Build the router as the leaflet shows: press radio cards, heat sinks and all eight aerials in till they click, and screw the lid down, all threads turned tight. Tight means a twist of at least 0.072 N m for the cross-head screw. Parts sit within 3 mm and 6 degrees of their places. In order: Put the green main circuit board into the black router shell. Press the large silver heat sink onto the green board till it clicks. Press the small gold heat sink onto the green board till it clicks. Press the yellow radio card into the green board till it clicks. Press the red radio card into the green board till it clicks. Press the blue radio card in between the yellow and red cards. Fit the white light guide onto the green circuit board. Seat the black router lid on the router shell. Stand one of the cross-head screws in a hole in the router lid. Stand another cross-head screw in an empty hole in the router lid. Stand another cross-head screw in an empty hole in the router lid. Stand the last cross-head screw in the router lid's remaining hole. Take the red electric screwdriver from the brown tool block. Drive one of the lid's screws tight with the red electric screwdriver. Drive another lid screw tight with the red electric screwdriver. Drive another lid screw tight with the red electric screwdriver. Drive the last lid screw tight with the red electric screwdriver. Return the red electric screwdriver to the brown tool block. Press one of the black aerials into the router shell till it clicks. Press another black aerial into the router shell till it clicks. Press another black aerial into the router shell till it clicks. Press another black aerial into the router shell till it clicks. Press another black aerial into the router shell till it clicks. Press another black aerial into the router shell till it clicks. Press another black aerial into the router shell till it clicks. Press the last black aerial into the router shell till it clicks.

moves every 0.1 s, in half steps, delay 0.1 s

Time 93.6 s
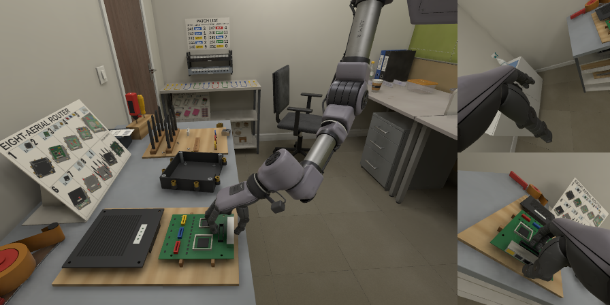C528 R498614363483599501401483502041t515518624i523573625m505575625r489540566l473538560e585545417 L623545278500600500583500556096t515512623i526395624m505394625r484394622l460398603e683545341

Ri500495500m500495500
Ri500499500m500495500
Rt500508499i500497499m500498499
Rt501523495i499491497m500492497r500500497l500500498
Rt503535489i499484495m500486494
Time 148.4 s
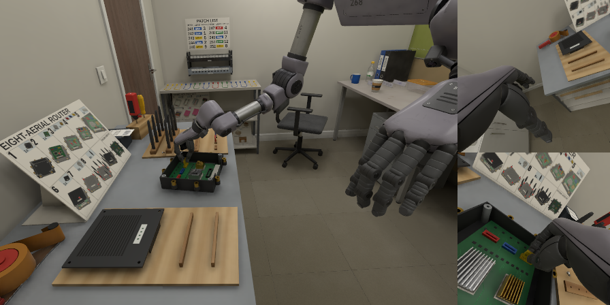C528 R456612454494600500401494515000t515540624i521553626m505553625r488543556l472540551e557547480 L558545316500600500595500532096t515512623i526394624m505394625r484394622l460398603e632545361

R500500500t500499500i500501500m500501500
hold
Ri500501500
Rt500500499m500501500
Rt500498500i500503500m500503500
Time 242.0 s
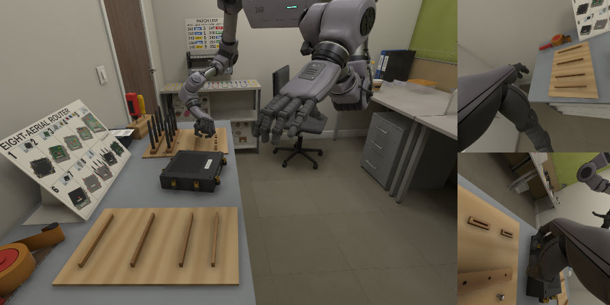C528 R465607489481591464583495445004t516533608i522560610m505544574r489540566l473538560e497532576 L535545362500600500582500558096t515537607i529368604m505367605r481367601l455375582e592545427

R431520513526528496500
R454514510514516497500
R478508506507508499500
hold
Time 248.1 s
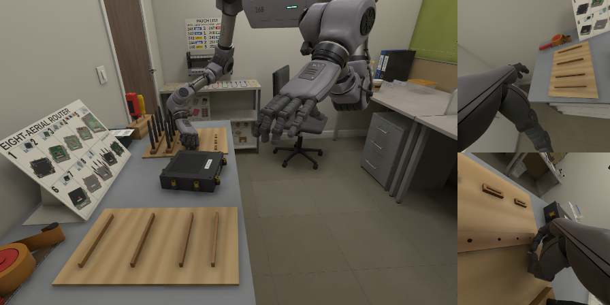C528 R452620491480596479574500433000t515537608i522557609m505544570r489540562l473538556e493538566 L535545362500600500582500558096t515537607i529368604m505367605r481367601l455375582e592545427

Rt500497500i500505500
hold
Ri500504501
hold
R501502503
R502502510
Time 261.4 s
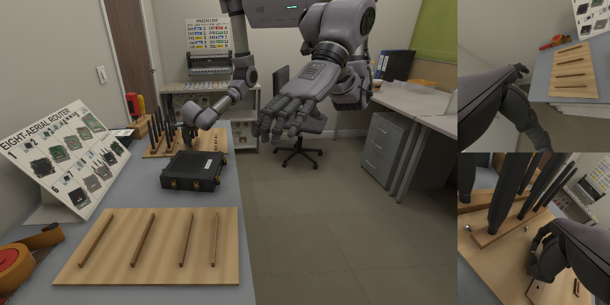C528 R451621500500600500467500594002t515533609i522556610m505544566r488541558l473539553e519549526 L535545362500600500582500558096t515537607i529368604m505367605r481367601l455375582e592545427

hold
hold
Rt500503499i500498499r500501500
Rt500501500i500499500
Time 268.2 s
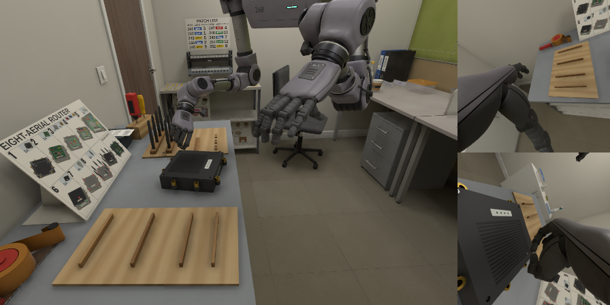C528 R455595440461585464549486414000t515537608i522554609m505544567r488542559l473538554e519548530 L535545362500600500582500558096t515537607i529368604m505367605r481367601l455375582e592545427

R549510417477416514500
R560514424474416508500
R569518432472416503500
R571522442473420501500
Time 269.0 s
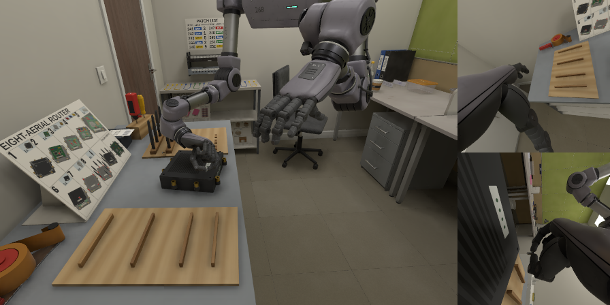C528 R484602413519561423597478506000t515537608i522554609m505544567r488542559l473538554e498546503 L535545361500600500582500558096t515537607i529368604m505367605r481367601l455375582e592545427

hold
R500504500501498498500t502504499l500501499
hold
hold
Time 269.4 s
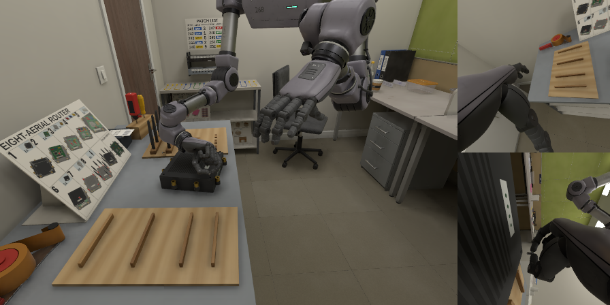C528 R484603413522560423597477510000t516537608i522554610m505544567r488542559l472539553e497546501 L535545362500600500582500558096t515537607i529368604m505367605r481367601l455375582e592545427

R502506501508506492500
R502510501514512489500
R502512501510508491500
R502510501503504497500
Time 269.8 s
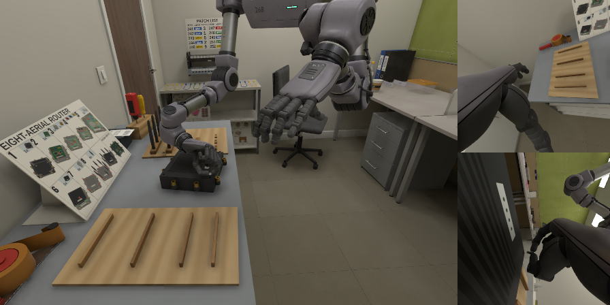C528 R485605413522564426596471503000t516537609i522554610m505544567r488542559l472539553e497546501 L535545362500600500582500558096t515537607i529368604m505367605r481367601l455375582e592545427

R498508499
R501508498
hold
R501502498
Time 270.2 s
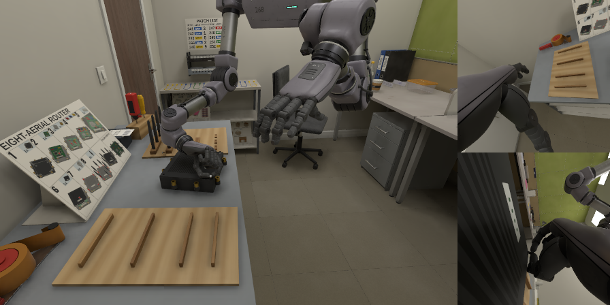C528 R485606413521564426596471503000t516537609i522554609m505544567r488542559l472539553e496546500 L535545362500600500582500558096t515537607i529368604m505367605r481367601l455375582e592545427

R500502500
R499502502
R498504505
R498504510
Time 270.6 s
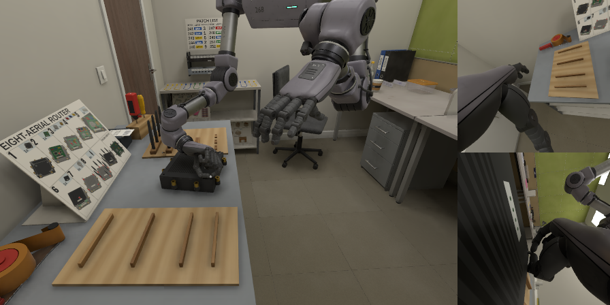C528 R485607413521564426596471503000t516537609i522554609m505544567r488542559l472539553e496546500 L535545362500600500582500558096t515537607i529368604m505367605r481367601l455375582e592545427

R498502510
R498502510
hold
R501500498
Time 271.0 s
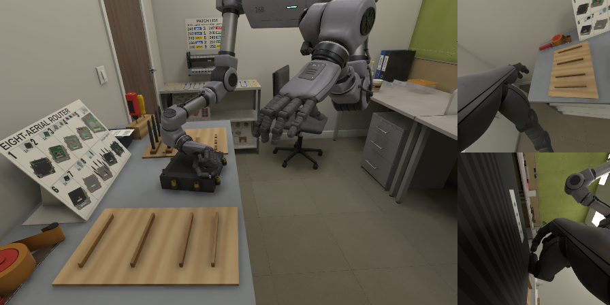C528 R484607415521564426596471503000t516537609i522555610m505544567r488542559l472539553e496546502 L535545362500600500582500558096t515537607i529368604m505367605r481367601l455375582e592545427

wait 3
Rt500502499i500499500
Rt499500500i500499500
Rt500499500i500501500
hold
Rt500499500i500502500
Rt500498500i500502500
Rt500495500i500505500
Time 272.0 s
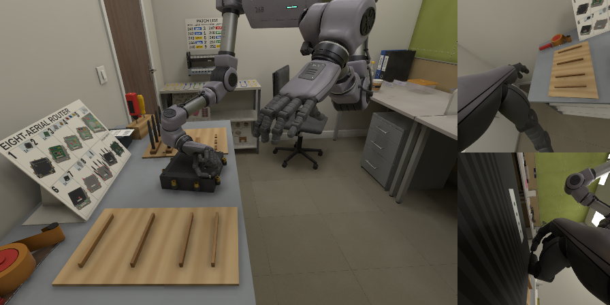C528 R484607414521564426596471503000t515535609i522557610m505544567r488542559l472539553e496546501 L535545362500600500582500558096t515537607i529368604m505367605r481367601l455375582e592545427

Rt500494500
hold
R499502502t501496500
R499494502t501496500i500501500m500500502r500499502l500499502
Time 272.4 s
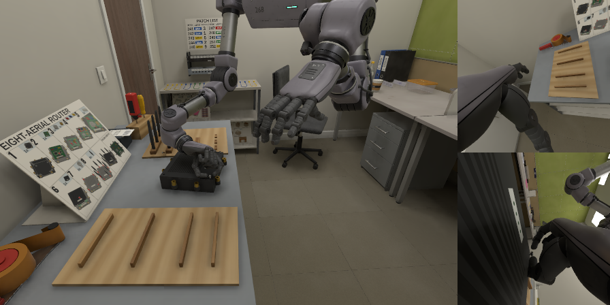C528 R484607414521564426596471503007t515531608i522561610m505544567r488542559l472539553e496546501 L535545362500600500582500558096t515537607i529368604m505367605r481367601l455375582e592545427

R499482502500502500500m500500504r500499504l500499504
R491474511502514501500i500503500m500500505r500499505
R476472529506530501500i501504500m500500505l500499504
R457470549511550500500r500500503
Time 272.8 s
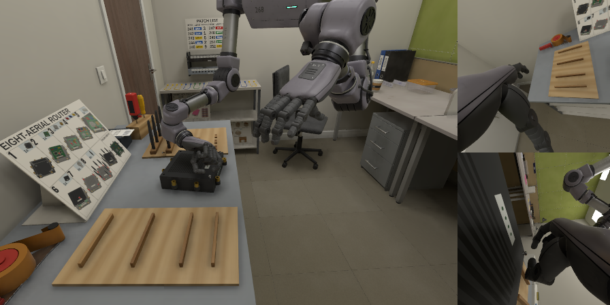C528 R481602417512566426595472491011t516527608i522563610m505543572r489540564l473538557e501548509 L535545361500600500582500558096t515537607i529368604m505367605r481367601l455375582e592545427

R437464564511566500500t500497500i501505500m500500502
R425460572513578501500t499498500i500503500l500500501
R418460573513582499500t500495500i501505500
R416460568512584497500t500499500i500502500
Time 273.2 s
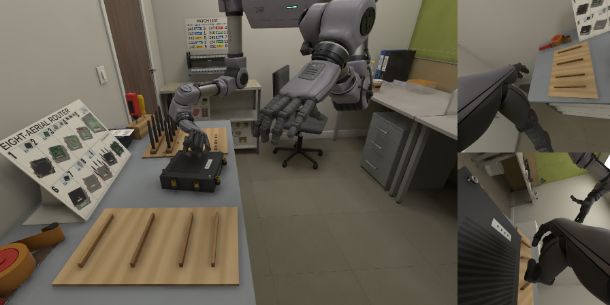C528 R464594432474573437576475440016t515525608i523568610m505543574r489540566l473538559e511549532 L535545362500600500582500558096t515537607i529368604m505367605r481367601l455375582e592545427

R413462564511586494500t500496500i500504500
R413466560510584491500t500498500i500502500
R418472552510578491500t500494501i501505500
R424474543508576492500t500498500i500502500
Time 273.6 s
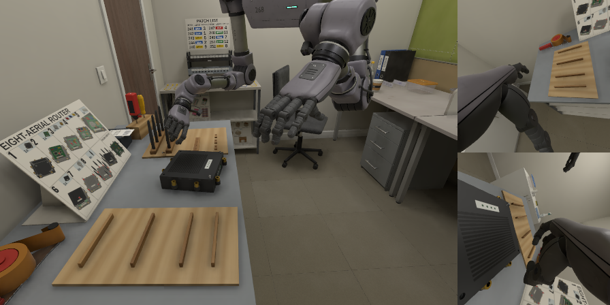C528 R444587447450581468525478406022t515521609i523572610m505543574r489540566l473538560e520547538 L535545362500600500582500558096t515537607i529368604m505367605r481367601l455375582e592545427

R431478538506574492500t500495500i500504500
R437482534506570492500t500499500i500501500
R439484530504568491500t500495501i500505501
R440488526502568490500t500499500i500502500
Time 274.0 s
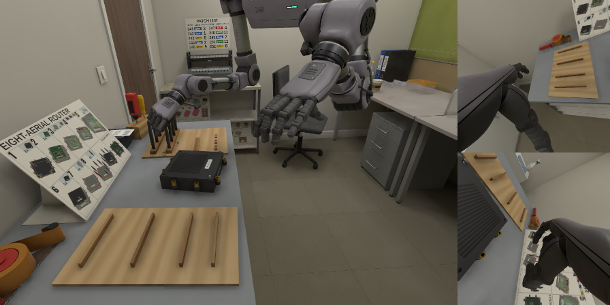C528 R430583456449586498473482406028t515517609i524576610m505543574r489540566l473538560e522548531 L535545362500600500582500558096t515537607i529368604m505367605r481367601l455375582e592545427

R444492523502572490500t500496503i500505503
R445496520500576489500t500499500i500501500
R446498518497582488500t500496504i500503504
R451502518494586489500i500503504
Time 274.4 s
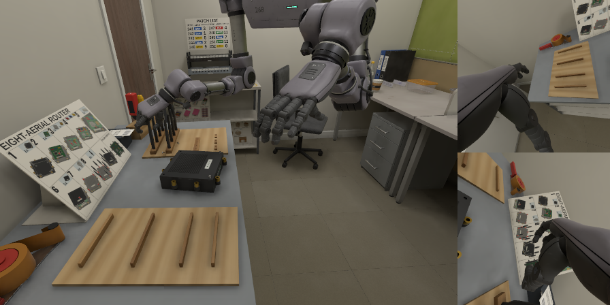C528 R419582462464591522425486436033t515514611i524579612m505543574r489540566l473538560e513549521 L535545362500600500582500558096t515537607i529368604m505367605r481367601l455375582e592545427

R459508515491586490500t500494508i500505508
R469514511491586490500t500498503i500502502
R482518507491586492500t500496506i500503505
R493524506487588494500t500498502i500502502
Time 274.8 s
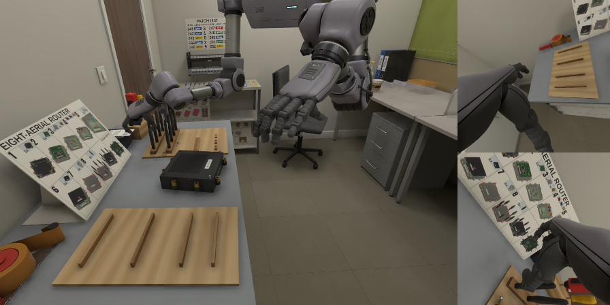C528 R413586465489595530401490495040t515509617i524584618m505543574r489540566l473538560e501548508 L535545362500600500582500558096t515537607i529368604m505367605r481367601l455375582e592545427

R502530505486588496500t500495507i500505507
R513534506487588499500t500498502i500502502
R524538506487586501500t500497504i500504504
R534542508488584503500t500494502i500506502
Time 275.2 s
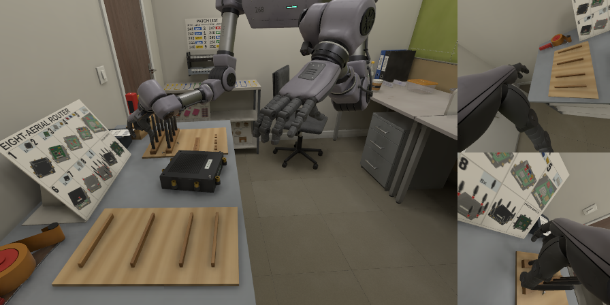C528 R416593466507598519419495558046t515505623i524589624m505543574r489540566l473538560e493544498 L535545362500600500582500558096t515537607i529368604m505367605r481367601l455375582e592545427

R540546513489586506500t500490502i501509502
R544550515488584508500t500489500i501509500
R542550518490580509500t500489499i501510499
R532544523494564508500
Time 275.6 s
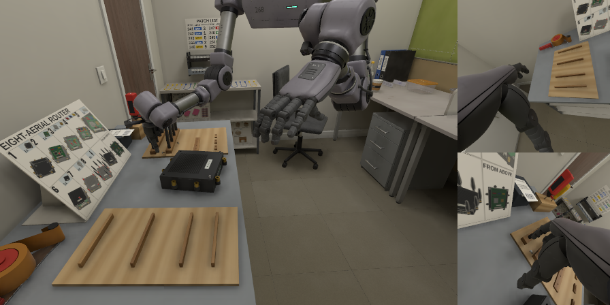C528 R425604469508600504469499595066t515492624i525601625m505543574r489540566l473538560e490543495 L535545362500600500582500558096t515537607i529368604m505367605r481367601l455375582e592545427

R516536522498544505500t500496499
R506526516497528503500
R499510506
hold
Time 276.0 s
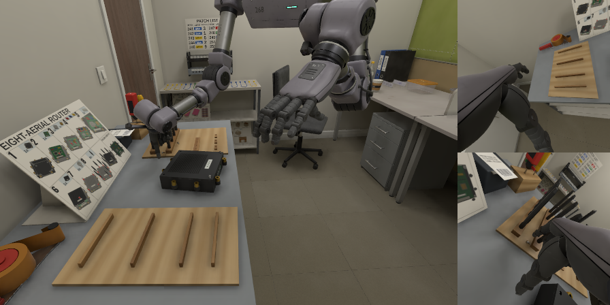C528 R427610472505600500492500600071t515488623i526605625m505543574r489540566l473538560e488543497 L535545362500600500582500558096t515537607i529368604m505367605r481367601l455375582e592545427

hold
R504512506
R506524511
R506526511
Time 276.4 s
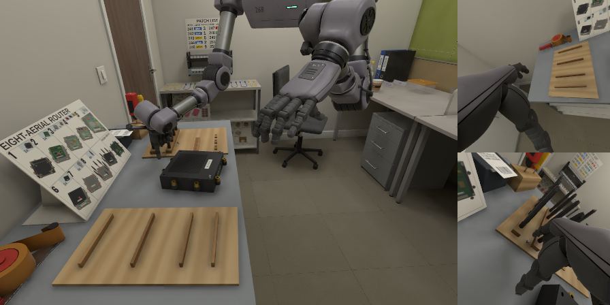C528 R428612473505600500492500600071t515488623i526605625m505543574r489540566l473538560e488543497 L535545362500600500582500558096t515537607i529368604m505367605r481367601l455375582e592545427

R502522505
R502518501
R503514499
R502510496
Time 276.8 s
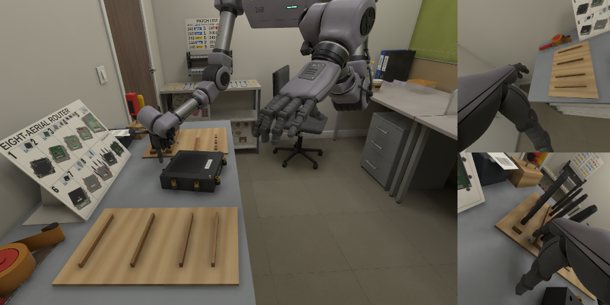C528 R429616474505600500492500600071t515488623i526605625m505543574r489540566l473538560e488543497 L535545362500600500582500558096t515537607i529368604m505367605r481367601l455375582e592545427

R501504494
R500502491
R500500491
R500500491
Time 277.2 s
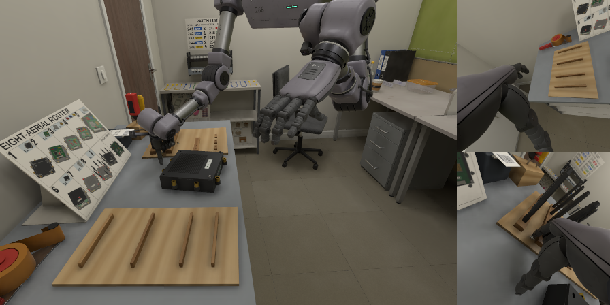C528 R429617472505600500492500600071t515488623i526605625m505543574r489540566l473538560e488542495 L535545362500600500582500558096t515537607i529368604m505367605r481367601l455375582e592545427

R501500492
R501500492
R502500490
R502500490
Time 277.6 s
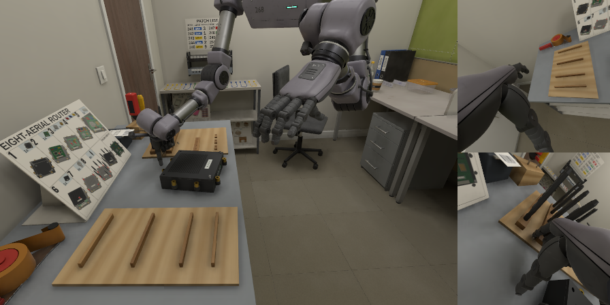C528 R429617470505600500492500600071t515488623i526605625m505543574r489540566l473538560e487542494 L535545362500600500582500558096t515537607i529368604m505367605r481367601l455375582e592545427

R501500492
R500500496
hold
hold
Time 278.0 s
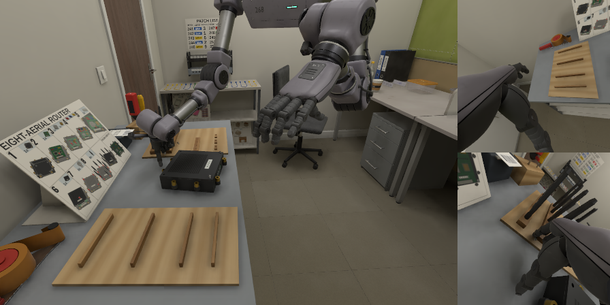C528 R429617469505600500492500600071t515488623i526605625m505543574r489540566l473538560e487541493 L535545362500600500582500558096t515537607i529368604m505367605r481367601l455375582e592545427

hold
hold
R501500498
R502500495
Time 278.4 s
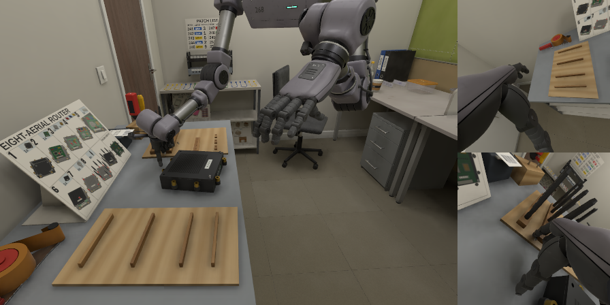C528 R429617469505600500492500600071t515488623i526605625m505543574r489540566l473538560e487541493 L535545362500600500582500558096t515537607i529368604m505367605r481367601l455375582e592545427

R503500493
R502500495502500501500
R501500494
R501500494
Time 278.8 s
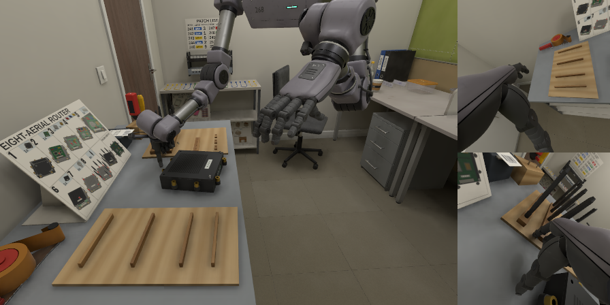C528 R430617468505600501492499600071t515488623i526605625m505543574r489540566l473538560e487541491 L535545362500600500582500558096t515537607i529368604m505367605r481367601l455375582e592545427

hold
hold
hold
R500488500
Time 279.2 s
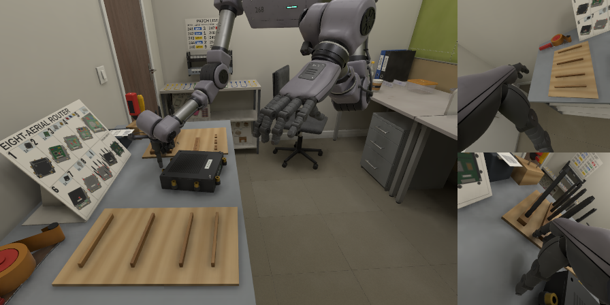C528 R430617467505600501492499600071t515488623i526605625m505543574r489540566l473538560e487540491 L535545362500600500582500558096t515537607i529368604m505367605r481367601l455375582e592545427

R500476500498500499500
R500472500
R500474500
R500482500
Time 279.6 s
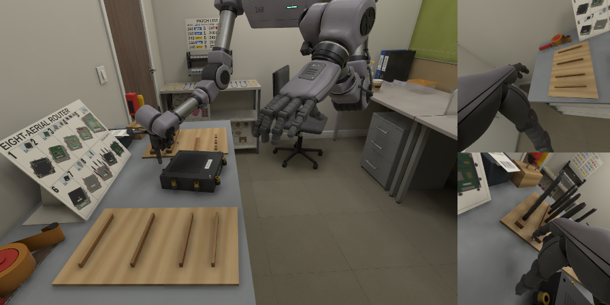C528 R430611467505600500492500600071t515488623i526605625m505543574r489540566l473538560e489542493 L535545362500600500582500558096t515537607i529368604m505367605r481367601l455375582e592545427

hold
hold
hold
R510504498
R519510495
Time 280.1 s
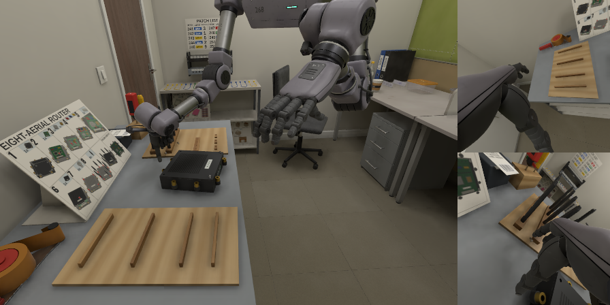C528 R430611467505600500492500600071t515488623i526605625m505543574r489540566l473538560e489542493 L535545362500600500582500558096t515537607i529368604m505367605r481367601l455375582e592545427

R523516497
R522520499
R513520499
R504518500
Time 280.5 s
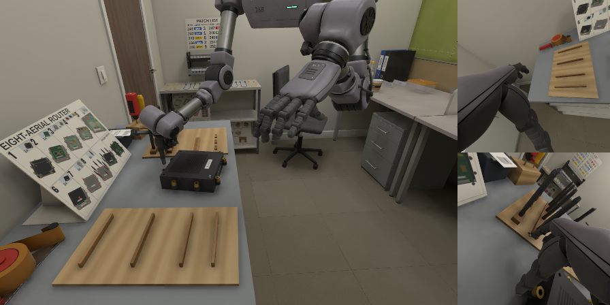C528 R435614466506600500492500600071t515488623i526605625m505543574r489540566l473538560e492542492 L535545362500600500582500558096t515537607i529368604m505367605r481367601l455375582e592545427

R498514499
R497510501
R497506501
R494502499
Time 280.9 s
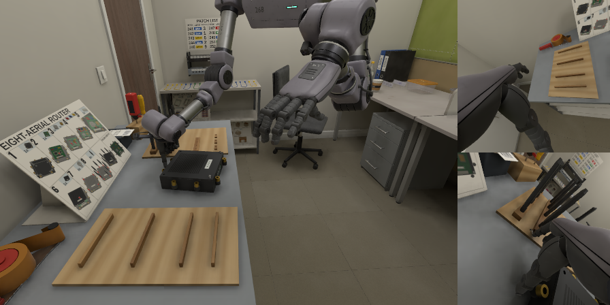C528 R435617466505600500492500600071t515488623i526605625m505543574r489540566l473538560e491542492 L535545362500600500582500558096t515537607i529368604m505367605r481367601l455375582e592545427

R493500497
R493498495
R494500493
R492500494
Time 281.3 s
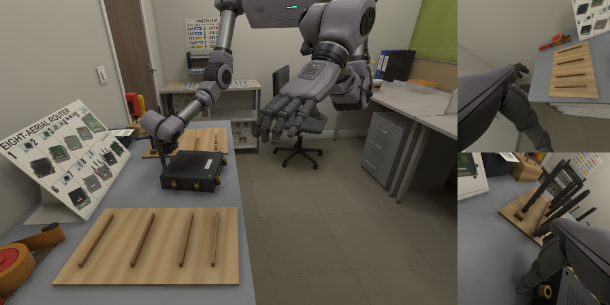C528 R433617466505600500492500600071t515488623i526605625m505543574r489540566l473538560e489541490 L535545362500600500582500558096t515537607i529368604m505367605r481367601l455375582e592545427

R492500494
R491500496
R491500496
R493500497
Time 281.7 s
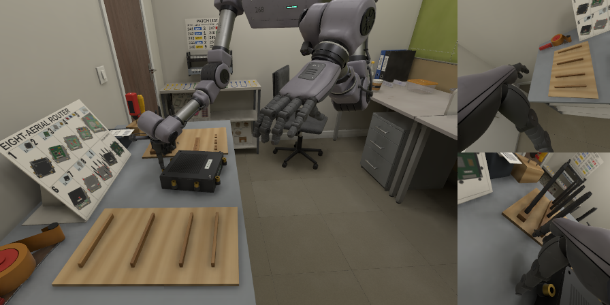C528 R431617465505600500492500600071t515488623i526605625m505543574r489540566l473538560e487540489 L535545362500600500582500558096t515537607i529368604m505367605r481367601l455375582e592545427

R493500497
R492500499
R492500499
R494498499
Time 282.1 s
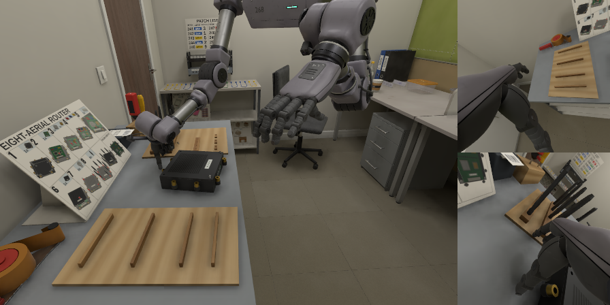C528 R429617464506600500492500600071t515488623i526605625m505543574r489540566l473538560e485539488 L535545362500600500582500558096t515537607i529368604m505367605r481367601l455375582e592545427

R496494498
R499490497
R502484496
R503478499
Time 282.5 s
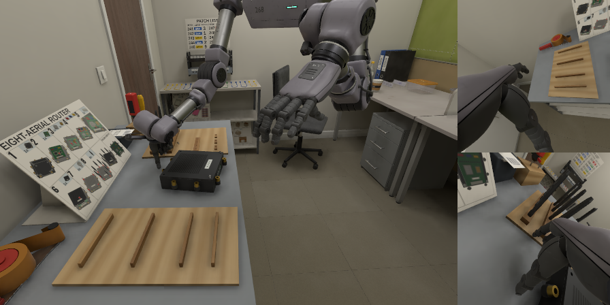C528 R429616463505600500492500600071t515488623i526605625m505543574r489540566l473538560e486539488 L535545362500600500582500558096t515537607i529368604m505367605r481367601l455375582e592545427

R501476503
R498476504
R499484502
hold
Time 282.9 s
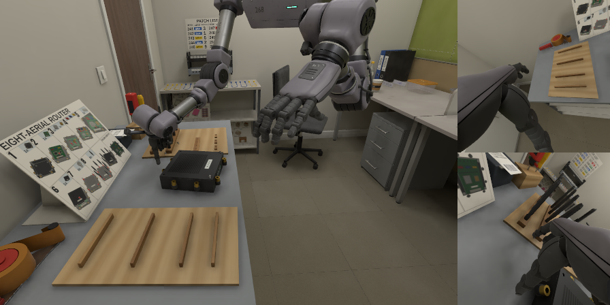C528 R429610464505600500492500600071t515488623i526605625m505543574r489540566l473538560e487540490 L535545362500600500582500558096t515537607i529368604m505367605r481367601l455375582e592545427

hold
hold
R500504515502500501500
R500508530
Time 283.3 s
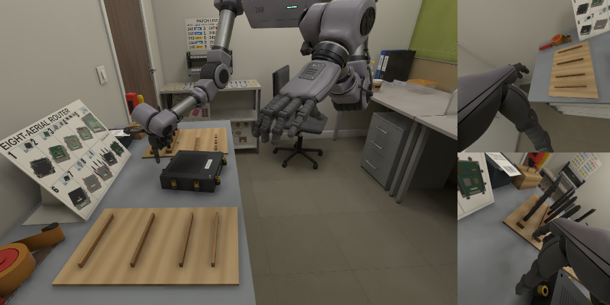C528 R429611465505600501492500600071t515488623i526605625m505543574r489540566l473538560e488540491 L535545361500600500582500558096t515537607i529368604m505367605r481367601l455375582e592545427

R499514537
R499516532
R499510517
hold
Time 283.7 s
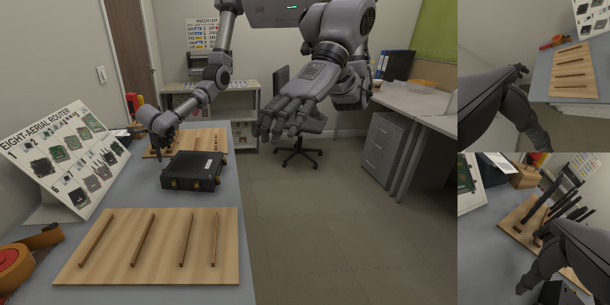C528 R429613472505600501492500600071t515488623i526605625m505543574r489540566l473538560e488543496 L535545362500600500582500558096t515537607i529368604m505367605r481367601l455375582e592545427

R500500500
hold
hold
R499508502
R498516504
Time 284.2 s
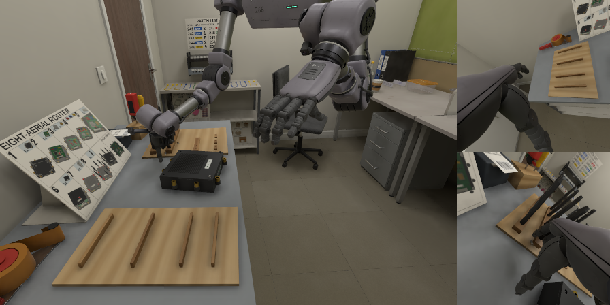C528 R429614472505600501492500600071t515488623i526605625m505543574r489540566l473538560e488543496 L535545362500600500582500558096t515537607i529368604m505367605r481367601l455375582e592545427

R498516504
R499514502
R501508498
R504504495
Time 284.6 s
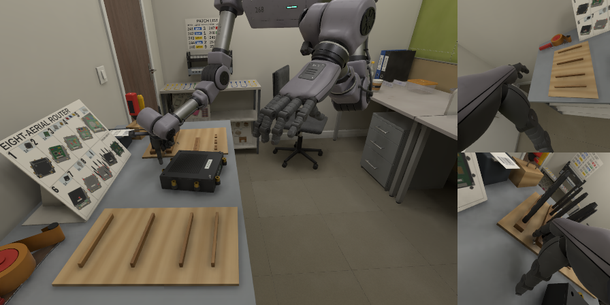C528 R429617472505600501492499600071t515488623i526605625m505543574r489540566l473538560e487542495 L535545362500600500582500558096t515537607i529368604m505367605r481367601l455375582e592545427

R505500493
R504500495
R502500495
R502500495
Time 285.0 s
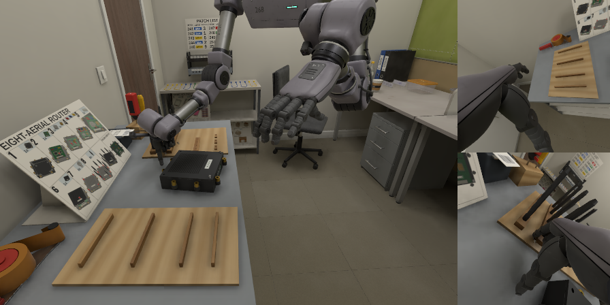C528 R429617471505600501492499600071t515488623i526605625m505543574r489540566l473538560e488542494 L535545362500600500582500558096t515537607i529368604m505367605r481367601l455375582e592545427

R502500495
R502500495
R501500494
R499500493
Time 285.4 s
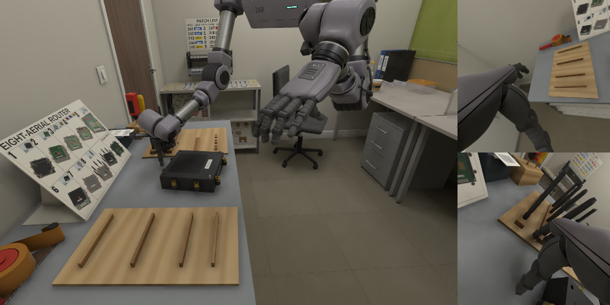C528 R430617470505600501492499600071t515488623i526605625m505543574r489540566l473538560e488542493 L535545362500600500582500558096t515537607i529368604m505367605r481367601l455375582e592545427

R499498497
R497496501
R496492505
R496486505
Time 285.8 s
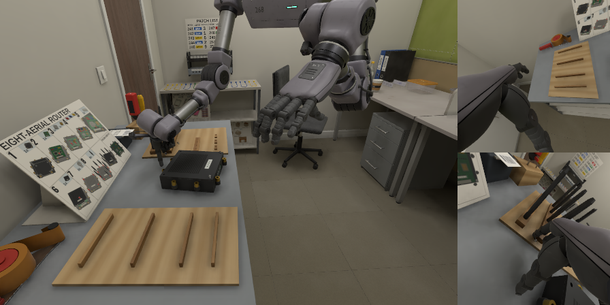C528 R429617469505600501492500600071t515488623i526605625m505543574r489540566l473538560e488542493 L535545362500600500582500558096t515537607i529368604m505367605r481367601l455375582e592545427

R497486503
R497488501
hold
hold
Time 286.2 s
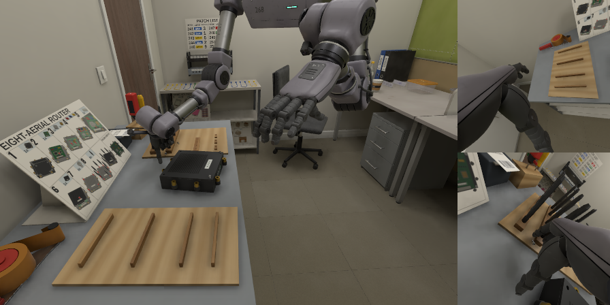C528 R429614470505600501492500600071t515488623i526605625m505543574r489540566l473538560e488542494 L535545362500600500582500558096t515537607i529368604m505367605r481367601l455375582e592545427

hold
R501502498
R501504494
R500506491498500499500
